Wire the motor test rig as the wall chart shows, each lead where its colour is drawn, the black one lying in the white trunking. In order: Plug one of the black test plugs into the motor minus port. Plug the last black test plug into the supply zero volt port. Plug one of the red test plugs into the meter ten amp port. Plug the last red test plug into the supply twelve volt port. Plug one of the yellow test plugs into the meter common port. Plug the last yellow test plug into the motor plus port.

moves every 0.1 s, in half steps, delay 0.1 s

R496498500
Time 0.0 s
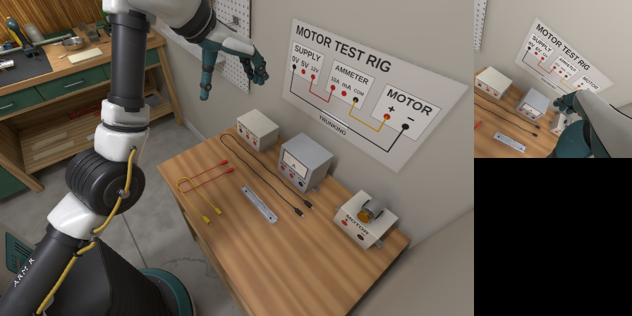C550 R496566356500600500583500556096t515488623i521606624m504606625r487607622l472604602e443580308

Rm500498500
Ri498500500m500481499r500489501l500498501
Ri496500500m500456485r500458494l502476507
R496496500i495500500m502445462r502436467l506446496
Rm502458456r503449447l507439468
Ri498500500m502482468r502476456l504462454
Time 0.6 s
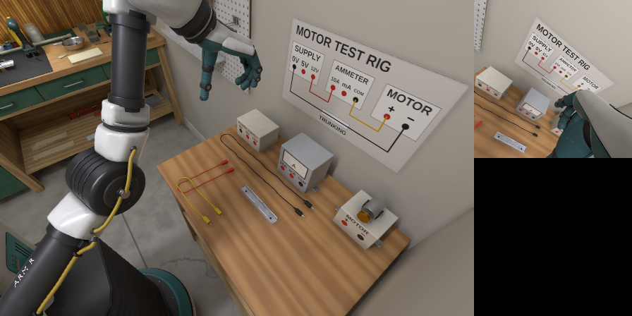C550 R496566356500600500583500556081t515488623i517606624m504562610r488563614l474578609e443580308

Rl502488463
Rm500499494l500500483
Rt500501500i500499500m500500496r500501495l501500494
R496498500t500511501i500489501
R496500500t500514501i500488501
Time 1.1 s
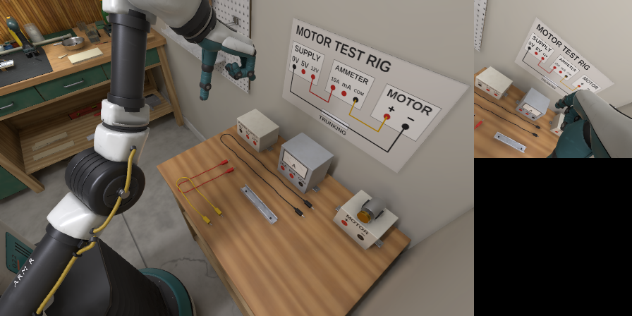C550 R496566356500600500583500556070t515489623i516604624m506544575r490540568l479539560e443580308

R496502500t500515501i500485501
Rt500513500i500486500
Rt500513500i500487500
Rt500513500i500488500
Rt500512500i500488500
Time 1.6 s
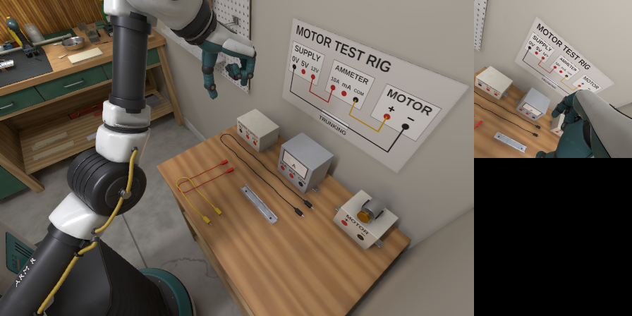C550 R496567356500600500583500556039t515509624i516583625m506544575r490540566l479539559e443581308

Rt500510500i500489500
Rt500509500i499495500
R496494500t500502500i499496500
R494494500t500503500
Rt500503499i500494499m500500499
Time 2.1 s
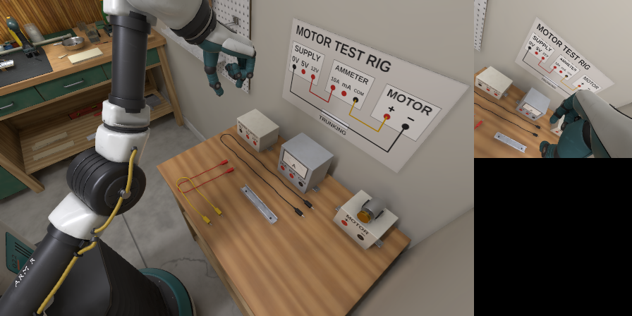C550 R496566356500600500583500556018t515523624i515570625m506544574r490540566l479539559e443581308

R494496500t500502500i500499500m500499500
Rm500499500
Rm500500501
hold
B501500506
B503501518
B506502533
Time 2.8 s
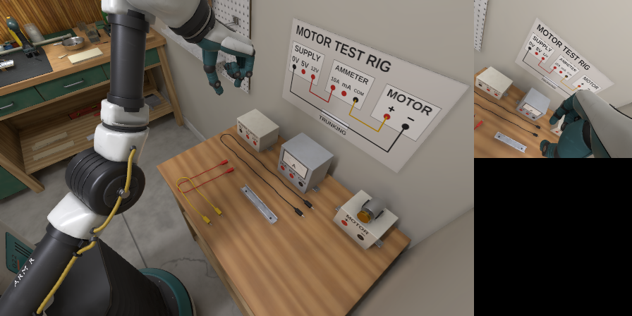C550 R495566357500600500582500557016t515525624i515568625m506543575r490540566l479539559e443580308

B509503547
B511503559
B513504569
B514504574
B514505577
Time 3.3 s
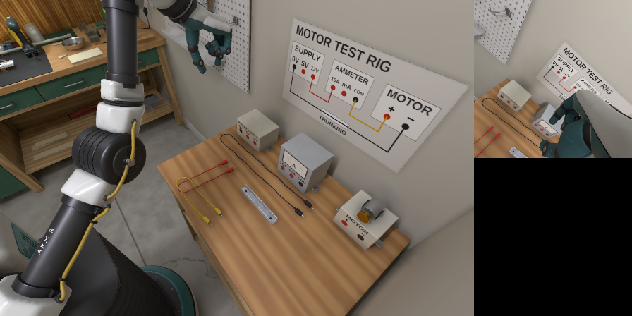C550 R482566382500600500571500570016t515525624i515568625m506543575r490540566l479539559e438580325

B514505577
B514505573
B512504566
B510503555
R498496494 B508502543
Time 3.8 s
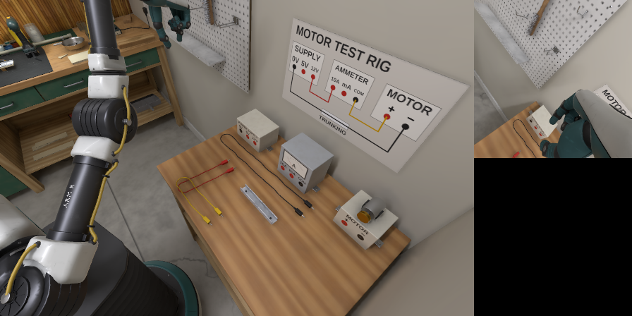C550 R457566412500600500553500585016t515525624i515568625m506543575r490540566l479539559e427580348

B505501527
B502501512
hold
hold
hold
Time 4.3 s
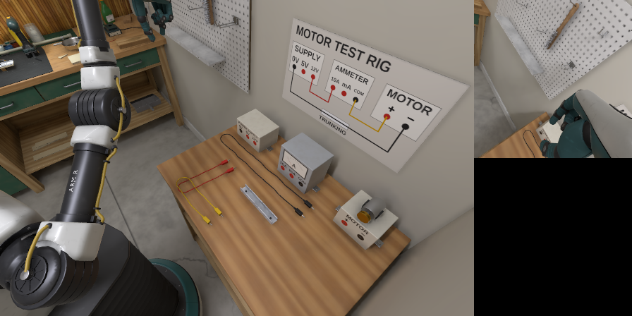C550 R443566423500600500543500590016t515525624i515568625m506543575r490540566l479539559e422580355

hold
hold
hold
hold
hold
R496484496e500486496
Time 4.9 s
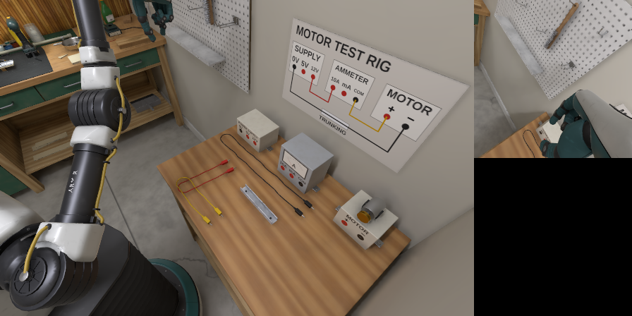C550 R443566423500600500543500590016t515525624i515568625m506543575r490540566l479539559e422580355

R496464494e497464490
R496444494e497442486
R496444496e497438484
R496454500e499444486
R498470504e500460492
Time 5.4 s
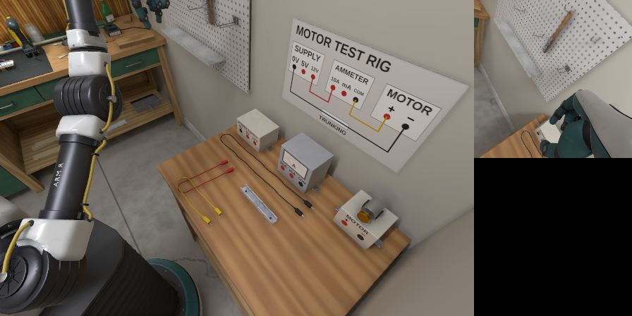C550 R443558422500600500543500590016t515525624i515568625m506543575r490540566l479539559e422571353

R500488506e502480496
hold
hold
R496494496
hold
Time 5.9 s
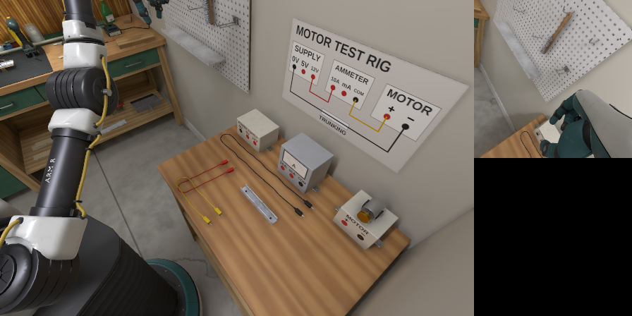C550 R444555424500600500543501590016t515525624i515568625m506543575r490540566l479539559e422566352

hold
hold
R504498498500502500500
R516500497502506500500
R530504494504510500500
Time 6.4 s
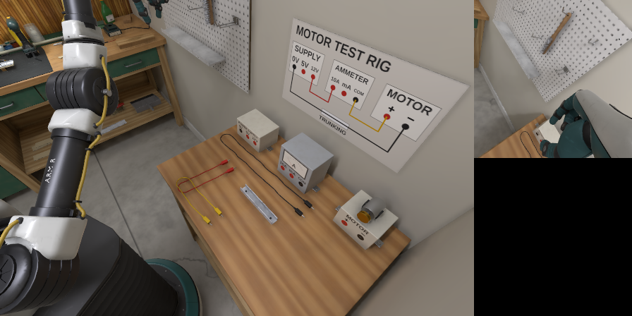C550 R444555423500600500543500590016t515525624i515568625m506543575r490540566l479539559e422566352

R542506491504512500500
R555510489506516498500
R569512484506520498500
R581520477508524498500
R590522470508528498500
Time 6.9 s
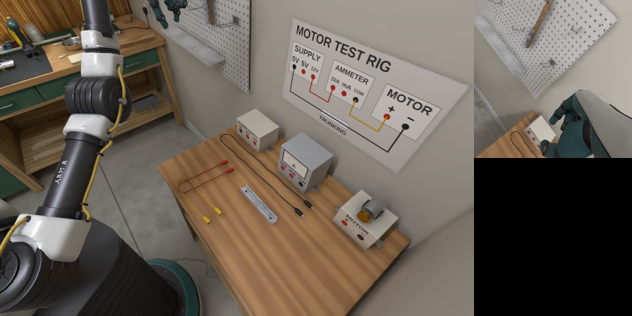C550 R455557422501600504553496585016t515525624i515568625m506543575r490540566l479539559e427572353

R598528462508532496500
R605534453508536496500
R609540441508540494500
R612544429507542492500
R611548415507546490500
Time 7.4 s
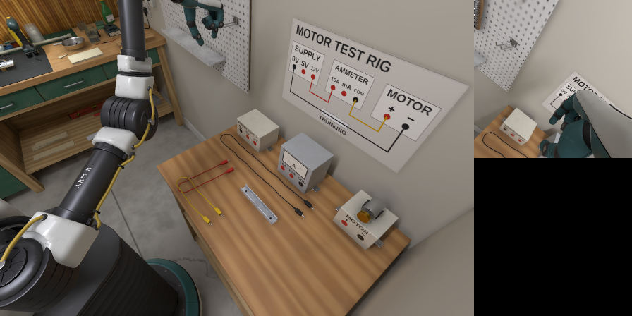C550 R482566411506599511576488564016t515525624i515568625m506543575r490540566l479539559e437585354

R608554401505548490500
R601562390503550488500
R595572380499550486500
R583582379495544484500
R567588388491536485500
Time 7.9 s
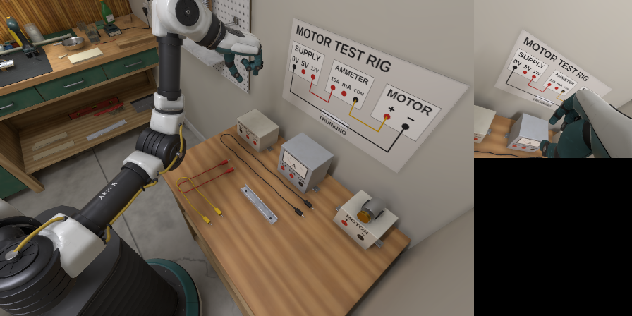C550 R508581386520598509593478530016t515525624i515568625m506543575r490540566l479539559e450607351

R554596398485526487500
R543602413479516489500
R534608428473506492500
R526612438472498494500
R521610445470492496500
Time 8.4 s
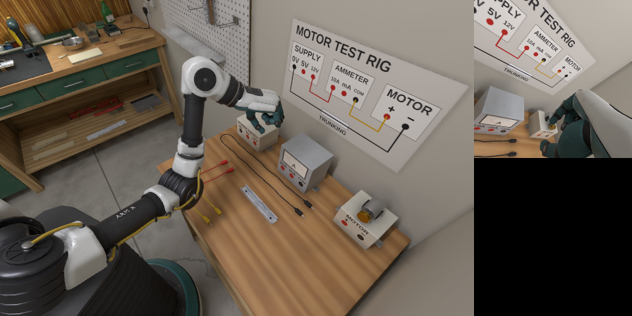C550 R521606364530595492594472520016t515525624i515568625m506543575r490540566l479539559e459633338

R517608445468488498500
R513604445466486500500
R507598447468484500500
R503592448468482500500
R499582448470482500500
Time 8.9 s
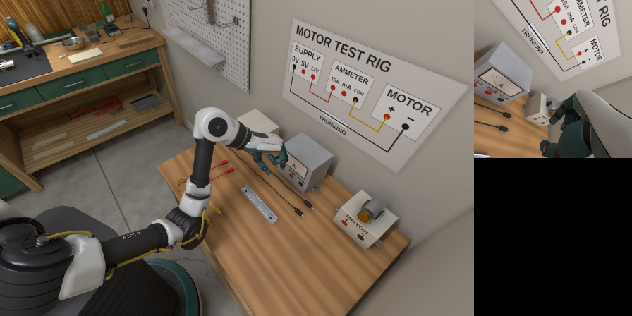C550 R524629352532591473591478534016t515525624i515568625m506543575r490540566l479539559e461653319

R497572448472484502500
R495564450474484502500
R493558454474484502500
R493552458476486501500
R492544460480488501500
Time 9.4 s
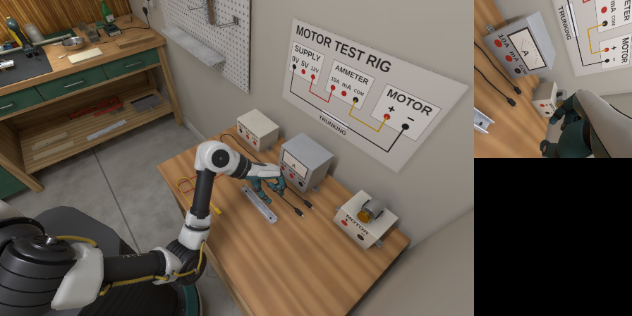C550 R524648338537582456585489552016t515525624i515568625m506543575r490540566l479539559e460665300

R492536464482488501500
R490530469484488501500
R490524475486490501500
R493518480490492501500
R493512486492494500500
